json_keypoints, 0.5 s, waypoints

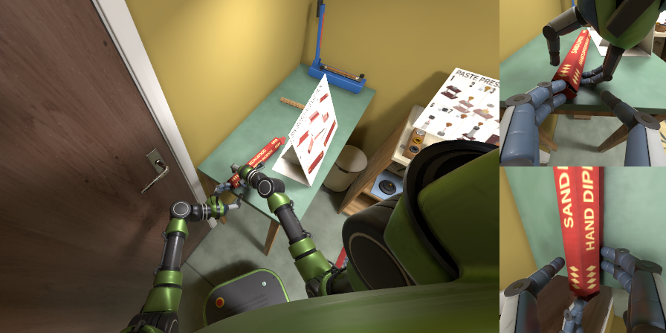R 545 -140 855, 49 16 -85, -75 -43 -51, 53, tips 0 -36 145, 12 35 146, -12 35 146. L 485 -95 861, 53 -76 -37, -83 -56 -3, 50, tips 0 34 145, 12 -33 146, -12 -33 147. Base. Head -20 57. Camera 98 -24 1660, 51 -19 -84, -34 -94 0
{"right": {"points": [485.8, -159.8, 957.7, 572.4, -124.9, 873.9, 517.9, -156.1, 836.4], "thumb": [0.0, -35.6, 145.1], "index": [11.5, 34.5, 146.1], "middle": [-11.5, 34.6, 146.3]}, "left": {"points": [421.8, -3.1, 906.0, 456.2, -114.2, 860.0, 514.3, -75.0, 862.3], "thumb": [0.0, 34.4, 145.2], "index": [11.5, -32.9, 146.5], "middle": [-11.5, -32.6, 146.9]}, "base": [0.0, 0.0, 0.000], "head": [-0.351, 0.999]}

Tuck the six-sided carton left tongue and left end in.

{"right": {"points": [476.9, -142.1, 957.6, 563.3, -106.3, 874.1, 509.2, -138.0, 836.5], "thumb": [0.0, -35.4, 145.1], "index": [11.5, 34.9, 146.1], "middle": [-11.5, 35.0, 146.4]}, "left": {"points": [423.7, -6.7, 899.3, 457.9, -117.7, 853.0, 516.2, -78.4, 855.2], "index": [11.5, -32.6, 146.5], "middle": [-11.5, -32.5, 146.9]}, "base": [0.0, 0.0, -0.001], "head": [-0.352, 0.999]}
